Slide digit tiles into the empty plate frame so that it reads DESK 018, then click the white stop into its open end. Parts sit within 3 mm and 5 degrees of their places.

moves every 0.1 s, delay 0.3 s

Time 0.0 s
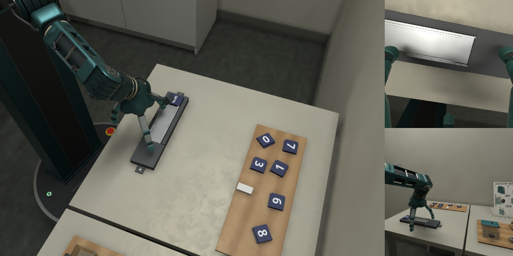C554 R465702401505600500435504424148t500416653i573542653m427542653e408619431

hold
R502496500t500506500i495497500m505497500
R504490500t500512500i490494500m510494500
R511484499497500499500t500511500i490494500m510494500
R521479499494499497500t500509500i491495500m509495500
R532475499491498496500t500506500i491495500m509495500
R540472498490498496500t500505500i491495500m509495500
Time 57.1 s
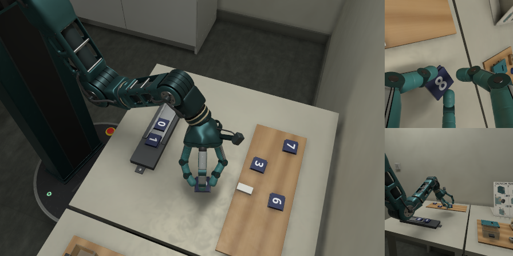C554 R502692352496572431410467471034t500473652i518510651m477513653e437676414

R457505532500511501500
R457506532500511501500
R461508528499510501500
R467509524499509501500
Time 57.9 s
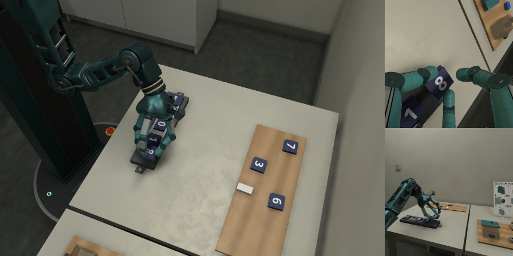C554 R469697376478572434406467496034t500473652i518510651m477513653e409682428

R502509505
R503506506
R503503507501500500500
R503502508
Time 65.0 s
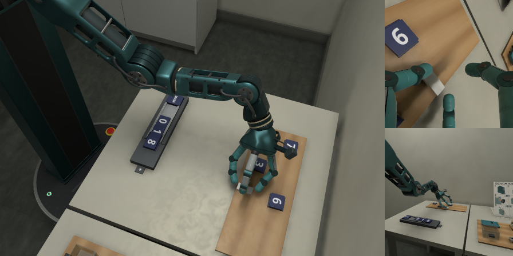C554 R534703352473570434406466503055t500464652i531518653m469518652e470655410

R500505500
hold
hold
R497506500t500501501i497498500m502499500
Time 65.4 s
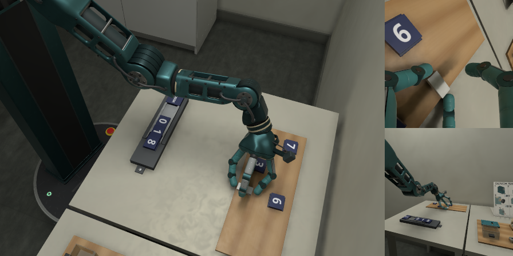C554 R534705352473570434406467503054t500465652i531518653m469518652e470654410

R496507501501500500500t500503501i495497500m504498500
R495507501501501500500t500503501
R496507500t500504501i495497500m504498500
Rt500500501i499499500m501500500
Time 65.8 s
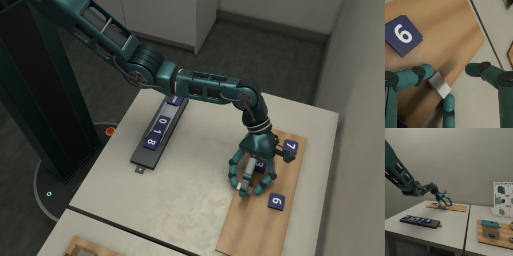C554 R535705352474570433405468502052t500467652i530517653m470517652e470655410

R497505500t500503499i495497498m505497498
R497502499m506496498
R497497499t500505499i495497498m508496498
R498489499501500502500
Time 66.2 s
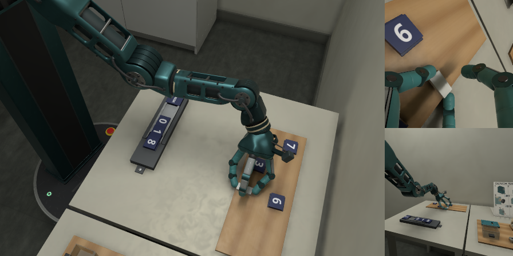C554 R534706352475570434405469503045t500470653i525514653m471517653e469656410

R500483500501500503500t500505499
R501487500
hold
R500500500
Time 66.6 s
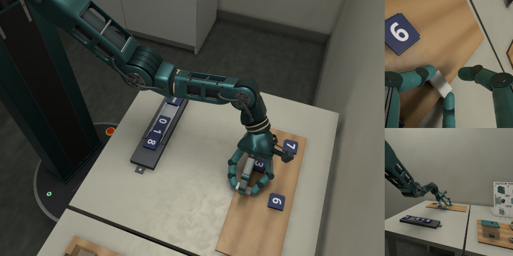C554 R534703351473571435406467503040t500470653i520512651m473516652e470655409

hold
R499499500
R497495501
R495491502
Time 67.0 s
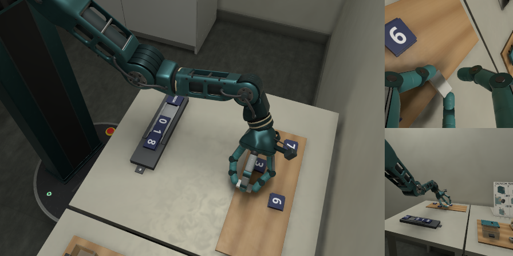C554 R534701352472571435406465503040t500470653i520511651m473516652e470654409

R490488504
R483487507
R472489511500499500500
R464490514
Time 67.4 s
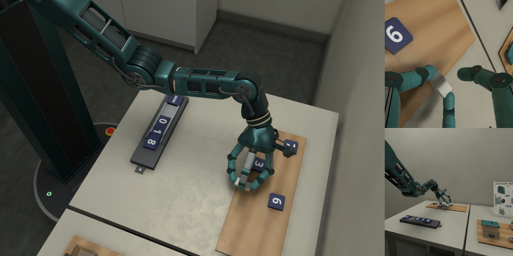C554 R531697352472571435406466503040t500470653i520511650m473516652e468657410

R458492516
R454494517500500501500
R450497519500499501500t500505498m505496498
R449499520
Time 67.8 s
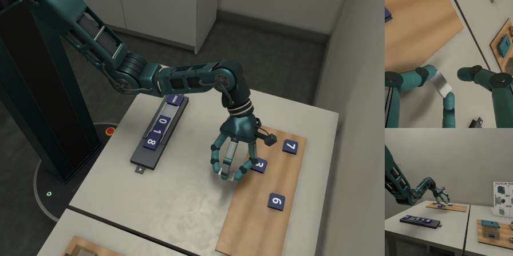C554 R518693358474571435406466501040t500470653i520511650m473516652e456667414

R449500520
R449502519499500501500
R449504519
R450506519500500500500
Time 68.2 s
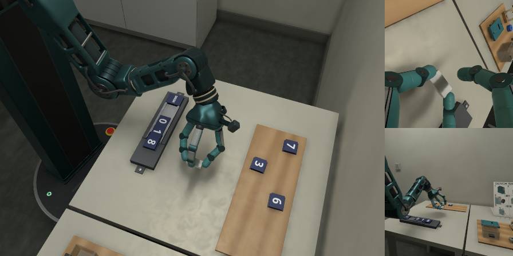C554 R496692366475571434406466500040t500470652i520511650m472516652e438677420

R454508518500500500500
R461510515
R474512510500500501500
R485513506
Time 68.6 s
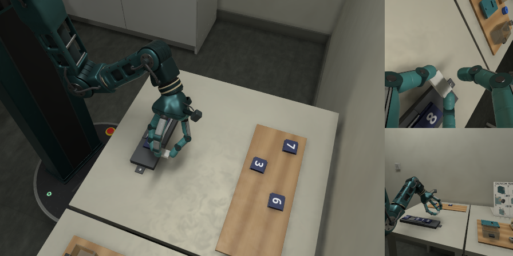C554 R476694374476571434406467498040t500470652i520511650m472516652e418681426

R494514505
R499513505
R502509506
R503506506
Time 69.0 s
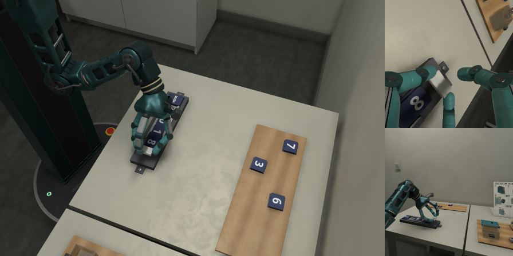C554 R468699378476571433406466498040t500470652i520511650m472516652e407682429

R504503509
R504501512
R505500513
R505500512
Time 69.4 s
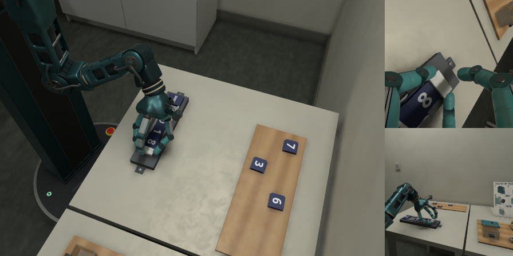C554 R469702381476571433406466499040t500470652i520511650m472516652e406682429

R503500508
R501500503
hold
R500500500
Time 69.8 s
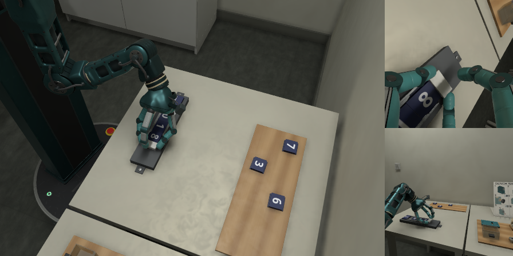C554 R471702386476571433406466498040t500470652i520511650m472516652e408682428

hold
R501501500
R501503500500499499500
R502502501
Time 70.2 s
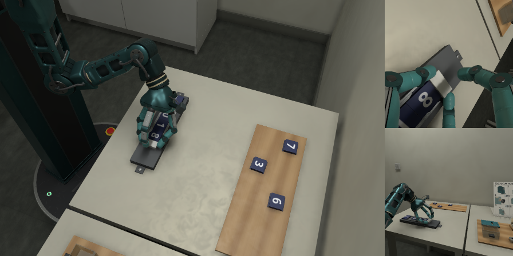C554 R471702386476571434406466498040t500470652i520511650m472516652e408682428

R501501503
R502500504
R502500505
hold
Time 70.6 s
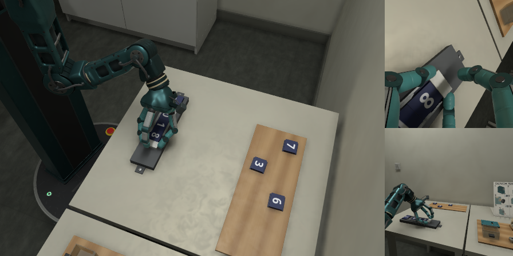C554 R471703386477571433406467498040t500470652i520511650m473516652e407682428

hold
R500501501500500500500
hold
Rt500504499m504497499
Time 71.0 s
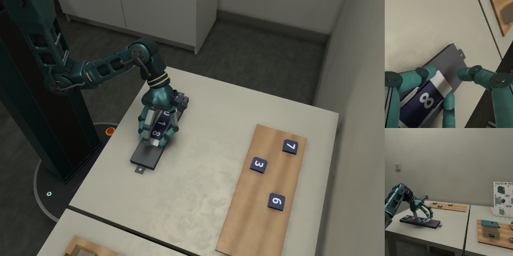C554 R472703387477571433406467498040t500470652i520511650m473516652e408682428

R501500500t500501500m501499500
Rt500499500i501500500m499500500
Rt500499500i501501500m499501500
Rt500498500i502501500m498501500
Rt500498500i503502500m497502500
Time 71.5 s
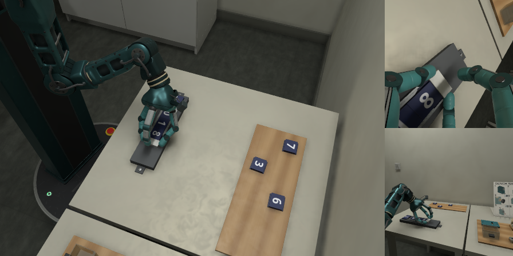C554 R472703387477571433406467498041t500469653i520511650m472516652e408682428

R500500501t500498500
Rm496502500
Rm496502500
Rm495503500
